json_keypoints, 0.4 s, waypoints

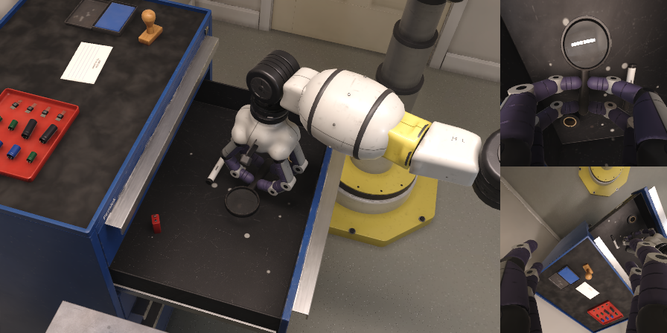R 582 -227 1083, 0 0 -100, -3 100 0, 202, tips 29 -117 235, 29 116 235, -29 116 235, -29 -116 235. L 649 139 649, 1 -1 -100, 46 -89 1, 10, tips 29 19 209, 29 -16 209, -29 -22 209, -29 22 209. Camera 1182 769 1740, -38 -49 -79, -82 57 5
{"right": {"points": [581.6, -227.4, 1203.0, 584.9, -338.0, 1082.8, 578.4, -116.4, 1083.2], "thumb": [29.5, -116.6, 234.7], "index": [29.5, 116.4, 234.7], "middle": [-29.5, 116.4, 234.7], "ring": [-29.5, -116.4, 234.7]}, "left": {"points": [648.1, 139.6, 768.9, 656.0, 125.8, 649.0, 642.5, 152.1, 648.8], "thumb": [29.5, 18.9, 209.0], "index": [29.5, -16.3, 208.9], "middle": [-29.5, -21.6, 209.0], "ring": [-29.5, 21.9, 209.3]}}

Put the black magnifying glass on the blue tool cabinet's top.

{"right": {"points": [581.3, -227.5, 1203.1, 584.7, -338.1, 1083.0, 578.1, -116.5, 1083.3]}, "left": {"points": [679.2, 110.6, 923.7, 685.7, 95.3, 804.4, 674.8, 112.0, 803.3], "thumb": [29.5, 4.1, 199.9], "index": [29.5, 6.4, 195.2], "middle": [-29.5, 2.3, 196.2], "ring": [-29.5, -3.1, 195.2]}}
